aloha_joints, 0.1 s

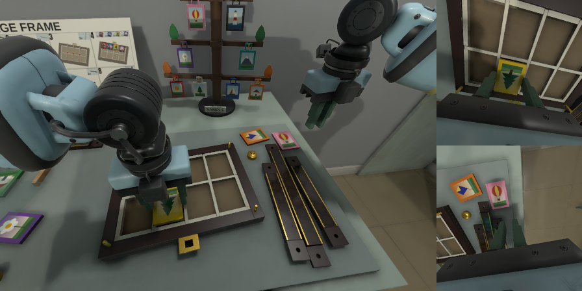R joints 135 48 -81 94 96 -104 41, 563 -279 117, 1 0 -100, 12 -99 0, 15. L joints 145 27 -99 117 -76 82 95, 432 71 56, 0 0 -100, 11 -99 0, 54. Torso joints 222. Base. Camera 251 -9 373, 71 -8 -70, -11 -99 0
[2.539, 0.467, -1.724, 2.045, -1.330, 1.440, 1.654, 0.49, 2.365, 0.832, -1.407, 1.644, 1.674, -1.819, 0.708, 0.13, 0.222, 0.000, 0.000, 0.000]

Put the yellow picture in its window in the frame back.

[2.536, 0.466, -1.727, 2.042, -1.333, 1.438, 1.660, 0.45, 2.365, 0.832, -1.407, 1.644, 1.674, -1.819, 0.708, 0.13, 0.222, 0.000, 0.000, 0.000]
